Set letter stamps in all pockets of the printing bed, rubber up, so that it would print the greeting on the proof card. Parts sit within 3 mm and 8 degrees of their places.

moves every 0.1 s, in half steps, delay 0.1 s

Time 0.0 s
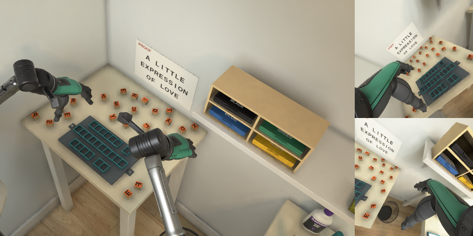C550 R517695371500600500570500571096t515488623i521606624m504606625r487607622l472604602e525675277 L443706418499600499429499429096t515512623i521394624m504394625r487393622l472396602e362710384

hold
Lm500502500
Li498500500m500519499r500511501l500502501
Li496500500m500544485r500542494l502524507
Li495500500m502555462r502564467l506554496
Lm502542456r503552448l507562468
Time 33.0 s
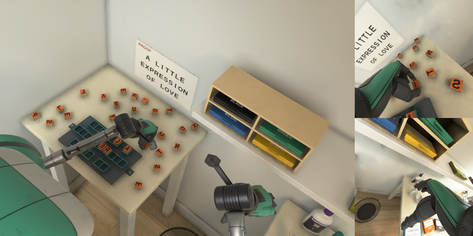C550 R566695339500600500587500549096t515488623i521606624m504606625r487607622l472604602e548675246 L502758427499600500440499420012t515474624i516437626m506457574r490460566l478461560e413728371

L500486500m500500497r500500497
L500474500m500500497r500500497l501500498
L497468501m500500497l501500498
L484464502m500500497r500500497l500500498
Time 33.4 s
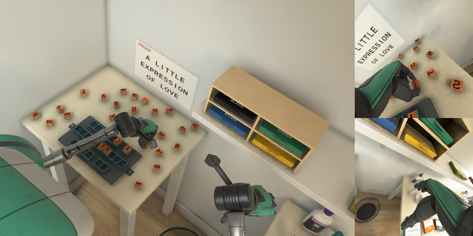C550 R566695339500600500587500549096t515488623i521606624m504606625r487607622l472604602e548675246 L502755427499600500440499420010t515472624i516438625m506456571r490460562l479461557e414728371

L464466503m500500497r500500497l500500498
L430470503
L402476506m500500497r500499497l500499498
L387488506
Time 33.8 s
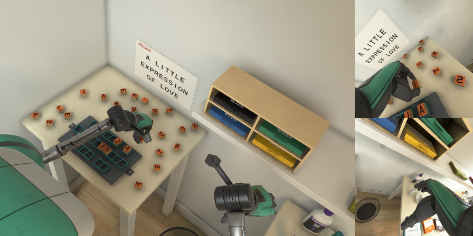C550 R566695339500600500587500549096t515488623i521606624m504606625r487607622l472604602e548675246 L492748427499600500440500420010t515472624i516438625m506456567r490460559l479461554e404726370

L390500505499502502500m500500497l500499498
L415506505
L446506505t502486496m500499498r499499499l500499499
L476504503
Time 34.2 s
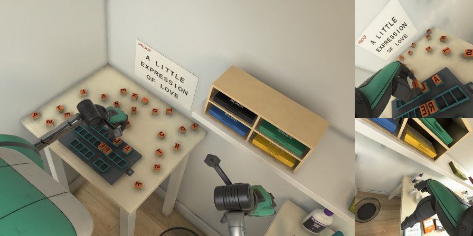C550 R566694339500600500587500549096t515488623i521606624m504606625r487607622l472604602e548675246 L474747428499600500440499420010t515472624i516438625m506456564r490459557l479459552e392724364

L493502500
Lr500498499
hold
L500500500
L502504501500498500500
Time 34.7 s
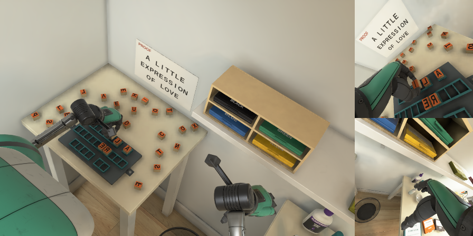C550 R566695339500600500587500549096t515488623i521606624m504606625r487607622l472604602e548675246 L471748429499600499440499420010t516472624i516438625m506455563r490457556l478459551e390724363

L502508501
L502510501
L500510500
L500510500
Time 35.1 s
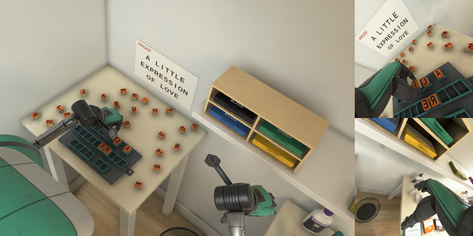C550 R566695339500600500587500549096t515488623i521606624m504606625r487607622l472604602e548675246 L471750429499600499440499420010t516472624i516438625m506455563r490457556l478459551e390724362

L500510500
L500510500
L498510499
L498510499
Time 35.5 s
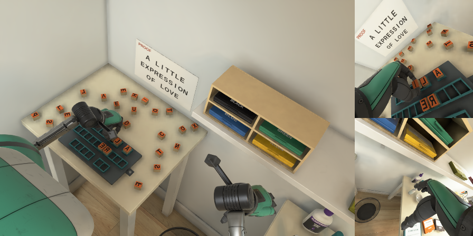C550 R566695339500600500587500549096t515488623i521606624m504606625r487607622l472604602e548675246 L471752429499600499440499420010t516472624i516438625m506455563r490457556l478459551e390724361

L500510500
L500510500
L500510500
hold
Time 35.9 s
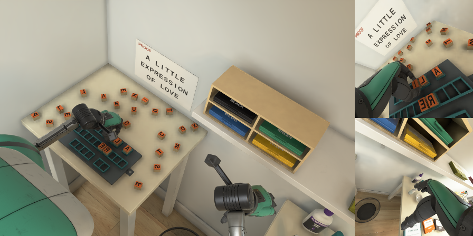C550 R566695339500600500587500549096t515488623i521606624m504606625r487607622l472604602e548675246 L471754429499600499440499420010t516471624i516438625m506455563r490457556l478459551e390725361

L500502500
hold
hold
L500500500t501493498i501506498
Lt500501500i500501500
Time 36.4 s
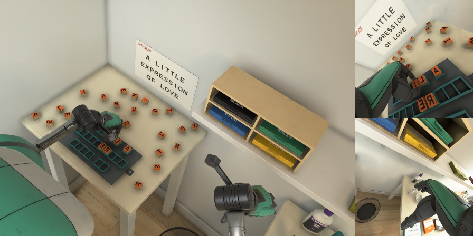C550 R566695339500600500587500549096t515488623i521606624m504606625r487607622l472604602e548675246 L471755429499600499440499420010t516471624i516438625m506455563r490457556l478459551e390725361

Li500499500
Lt500502500i500499500
L500494500t500502500i500498500
L500488500t500503500i500497500
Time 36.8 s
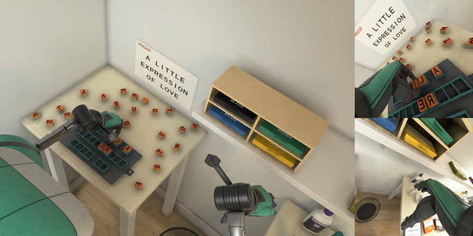C550 R566695339500600500587500549096t515488623i521606624m504606625r487607622l472604602e548675246 L471754429499600499440499420014t515474624i516435625m506455563r490457556l478459551e390725361

L500478500t500505500i500493500m500501504r500502504l500501502
L500472500t500504500m500501506l501502505
L504472508499502497500m500500506r500502507
L510480521496506495500m500500506l500501503
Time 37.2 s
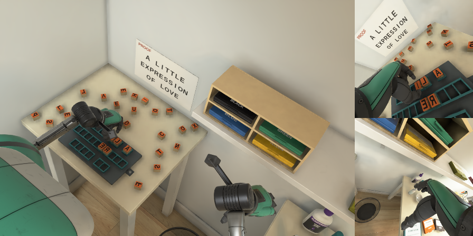C550 R566695339500600500587500549096t515488623i521606624m504606625r487607622l472604602e548675246 L471749429500600499440499420021t515478624i515429625m506456568r490459560l479461555e391724363

L520492545492512490500i500499500m500500505l500500502
L528504565487518487500m500501504r500500502l500500502
L534514574485522483500m500500502r500500502
L534518571485520483500m500500502r500500502l500500502
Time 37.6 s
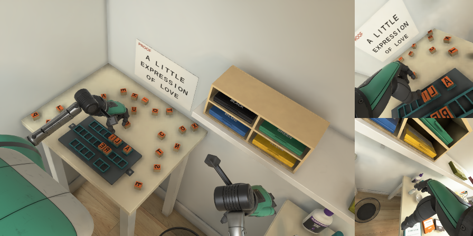C550 R566694339500600500587500549096t515488623i521606624m504606625r487607622l472604602e548675246 L476749439506599492433498426021t515479624i516428625m506457573r490459564l478461557e394723369

L526520554489516488500m500500501r500500502
L515518534494510491500l501500501
L508512517l501500501
hold
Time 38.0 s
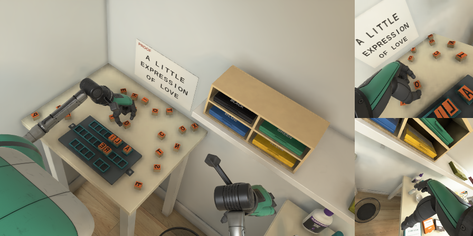C550 R566695339500600500587500549096t515488623i521606624m504606625r487607622l472604602e548675246 L481753449513598484425499433022t515479624i516428625m506457574r490459566l479461559e402720379

hold
hold
L500508500t500496500i500504500
L500514500
